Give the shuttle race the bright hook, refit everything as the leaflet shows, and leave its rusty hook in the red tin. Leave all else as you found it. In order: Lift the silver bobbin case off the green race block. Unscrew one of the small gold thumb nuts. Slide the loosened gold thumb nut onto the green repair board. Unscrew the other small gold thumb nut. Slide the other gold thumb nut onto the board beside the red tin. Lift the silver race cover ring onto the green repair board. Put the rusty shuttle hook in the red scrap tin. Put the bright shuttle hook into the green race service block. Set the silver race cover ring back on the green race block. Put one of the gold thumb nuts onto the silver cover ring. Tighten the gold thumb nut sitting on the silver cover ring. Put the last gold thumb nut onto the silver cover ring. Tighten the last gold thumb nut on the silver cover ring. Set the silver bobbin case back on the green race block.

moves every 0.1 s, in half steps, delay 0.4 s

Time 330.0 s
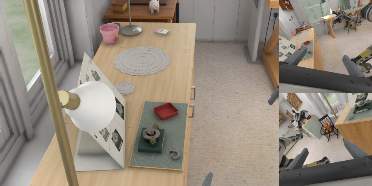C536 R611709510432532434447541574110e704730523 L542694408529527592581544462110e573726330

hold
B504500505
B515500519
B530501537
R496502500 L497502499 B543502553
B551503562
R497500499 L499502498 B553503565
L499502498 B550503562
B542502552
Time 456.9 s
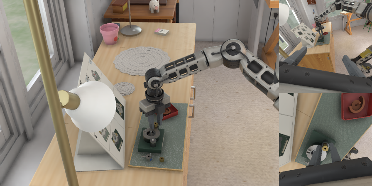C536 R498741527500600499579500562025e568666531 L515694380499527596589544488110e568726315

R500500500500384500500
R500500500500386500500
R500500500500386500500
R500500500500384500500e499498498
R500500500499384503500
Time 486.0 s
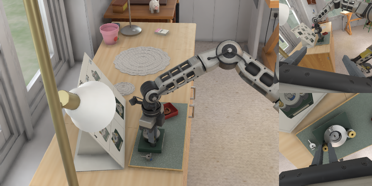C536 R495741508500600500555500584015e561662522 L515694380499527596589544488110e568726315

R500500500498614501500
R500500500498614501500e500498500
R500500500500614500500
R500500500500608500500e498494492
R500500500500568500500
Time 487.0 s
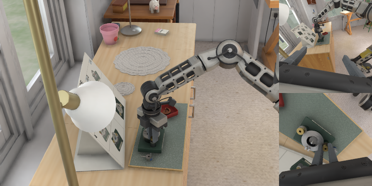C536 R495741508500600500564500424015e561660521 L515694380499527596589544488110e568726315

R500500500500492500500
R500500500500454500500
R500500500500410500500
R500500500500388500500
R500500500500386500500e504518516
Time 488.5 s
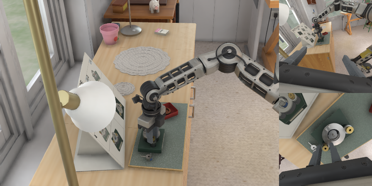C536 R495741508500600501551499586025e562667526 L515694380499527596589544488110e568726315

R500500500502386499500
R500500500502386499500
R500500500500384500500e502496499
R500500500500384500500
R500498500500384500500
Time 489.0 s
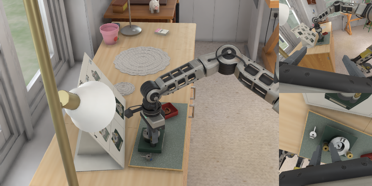C536 R495740508500600500450500587025e562670528 L515694380499527596589544488110e568726315

R500500500499384498500
R500500500500386500500e498494496
R500500500500386500500
R500498500502384499500
R499500503502384499500e499498498
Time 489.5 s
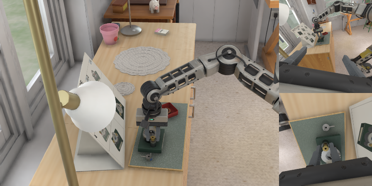C536 R495740508500600500400500499025e562670528 L515694380499527596589544488110e568726315

R500500500500384500500
R500500500500392500500
R500502500500432500500
R500500500500474500500
hold
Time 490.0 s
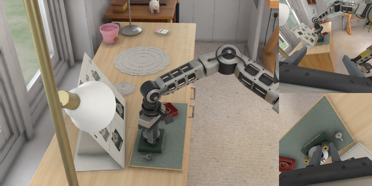C536 R495740508500600501451500413025e562670528 L515694380499527596589544488110e568726315

hold
R500500500500502500475
hold
hold
hold
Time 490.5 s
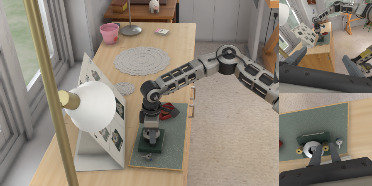C536 R495740508499600500491500400025e563670528 L515694380499527596589544488110e568726315

R500500500500508500500
R500500500500546500500
R500500500500588500500
R500500500500610500500
R500500500500614500500e499492494
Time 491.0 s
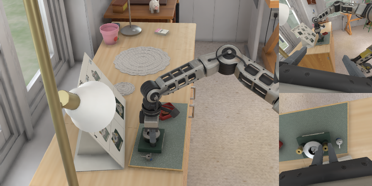C536 R495740508499600500490500401015e563670528 L515694380499527596589544488110e568726315

R500500500500614500500
R500500500498614501500
R500500500498614501500
R500502500500614500500
R500502500500614500500
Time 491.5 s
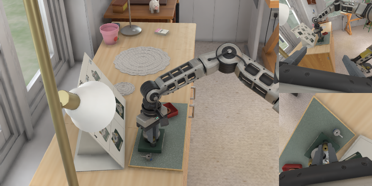C536 R495740508500600501419500441015e562668527 L515694380499527596589544488110e568726315

R500502500501614502500e501488493
R500502500501614502500
R500502500498614501500
R500502500500614500500e503494496
R500502500500614500500
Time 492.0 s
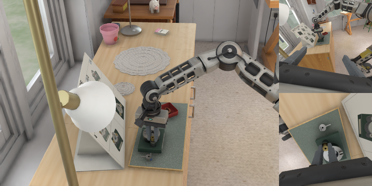C536 R495740508500600500409500541015e562664524 L515694380499527596589544488110e568726315

R500502500500614500500e502502504
R500502500501614502500
R500502500501616502500e501500502
R500502500500616500500e500502500
R500502500500614500500e501504502
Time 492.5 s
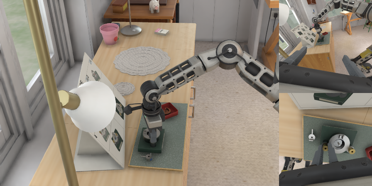C536 R495740508500600500489500599015e561662522 L515694380499527596589544488110e568726315

R500502500498614501500e500500500
R500502500498614501500e501500502
R500502500500614500500e500500500
R500502500500614500500e501502502
R500502500500614500500e501502502
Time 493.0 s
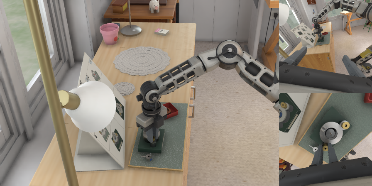C536 R495740508500600501581500559015e561662522 L515694380499527596589544488110e568726315

R500502500498614501500
R500502500499608503500
R500502500500568500500
R500502500500526500500
hold
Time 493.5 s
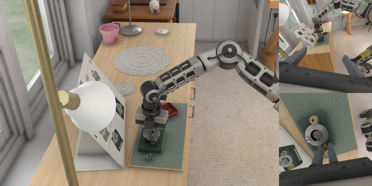C536 R495740508500600500591500459015e561662522 L515694380499527596589544488110e568726315

hold
R500502500500498500510
hold
hold
hold
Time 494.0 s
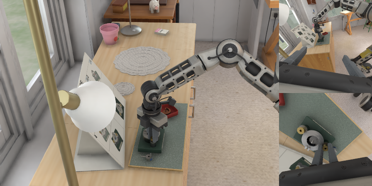C536 R495741508500600500567500426015e561659520 L515694380499527596589544488110e568726315

R500498500500492500500
R500500500500454500500
R500500500500412500500e501518515
R500500500500388500500
R498500501500384500500
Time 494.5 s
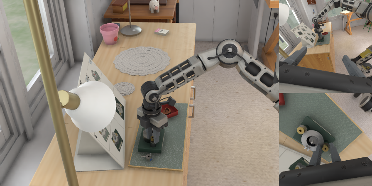C536 R495741508500600500568500427025e561660520 L515694380499527596589544488110e568726315

R500500500502384499500
R500500500500386500500e503518514
R500500500500386500500
R500502500500384500500
R499500498500384500500
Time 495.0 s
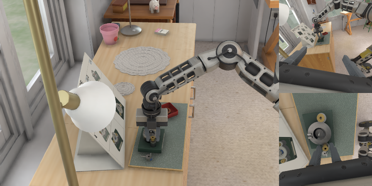C536 R495741508500600500600500503025e561663523 L515694380499527596589544488110e568726315

R500500500500384500500e502518512
R498500501500384500500
R501502502500386500500
R500500500500386500500
R500500500500384500500
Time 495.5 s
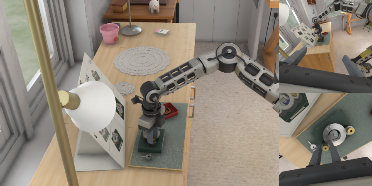C536 R495741508500600500546500589025e562667526 L515694380499527596589544488110e568726315

R500500500500384500500
R500500500500384500500
R500500500500384500500
R500500500500386500500e498494496
R500502500500386500500
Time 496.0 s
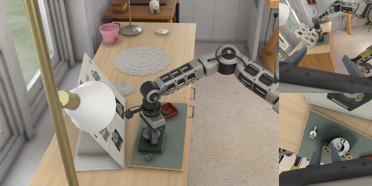C536 R495741508500600500446500584025e562670528 L515694380499527596589544488110e568726315

R499500498500384500500
R500502500502384499500e499498498
R500500500502384499500
R500498500500384500500
R501500502500386500500e500500500
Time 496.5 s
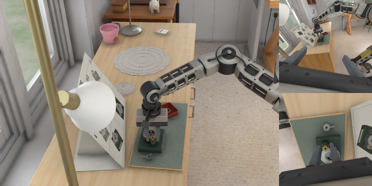C536 R495741508500600500400500494025e562670528 L515694380499527596589544488110e568726315

R500500500500386500500
R499500498502392499500
R501500502502432499500
R500500500500474500500
R500500500
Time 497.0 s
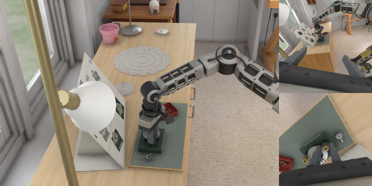C536 R495741508499600500456500410025e562670528 L515694380499527596589544488110e568726315

hold
hold
hold
R500500500500500500475
hold
hold
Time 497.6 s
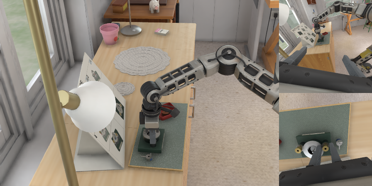C536 R495741508499600500496500400025e562671528 L515694380499527596589544488110e568726315

R500500500
R500500500500526500500
R500500500500570500500
R500500500500602500500
R500500500500612500500
R500500500500614500500e499490494
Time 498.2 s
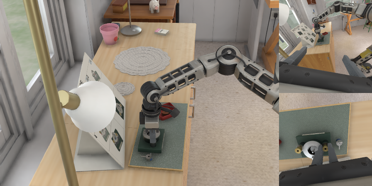C536 R495741508499600500496500400015e562671528 L515694380499527596589544488110e568726315

R500500500498614501500
R500500500498614501500
R500500500498614501500
R500500500500614500500
R500500500500614500500e500488491
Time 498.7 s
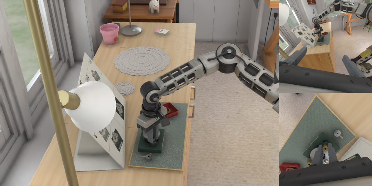C536 R495741508500600501422500437015e562668526 L515694380499527596589544488110e568726315

R500500500501614502500
R500500500501614502500
R500500500501614502500e499490494
R500500500501614502500e500498500
R500500500501614502500e500500500
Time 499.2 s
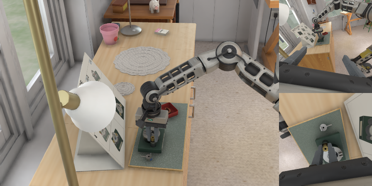C536 R495741508500600500407500536015e561664524 L515694380499527596589544488110e568726315

R500500500501616502500e500500500
R500502500501616502500e500500500
R500502500501614502500e500500500
R500502500500614500500e500500500
R500502500498614501500e500500500
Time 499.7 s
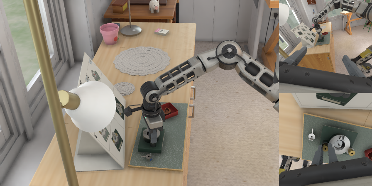C536 R495741508500600500484500599015e561662522 L515694380499527596589544488110e568726315

R500502500498614501500e500500500
R500502500500614500500e501502502
R500502500500614500500
R500502500500614500500e500500500
R500502500500616500500
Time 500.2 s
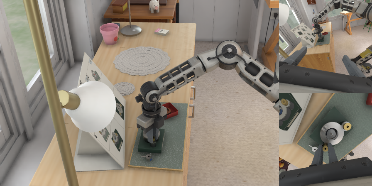C536 R495741508500600500578500563015e561662522 L515694380499527596589544488110e568726315

R500502500501616502500e500490491
R500502500501590502500
R500502500498544501500
hold
hold
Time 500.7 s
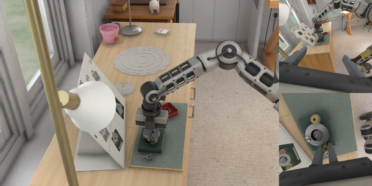C536 R495741508500600500593500464015e561661521 L515694380499527596589544488110e568726315

R500502500500500500510
hold
hold
hold
R500498500500492500500
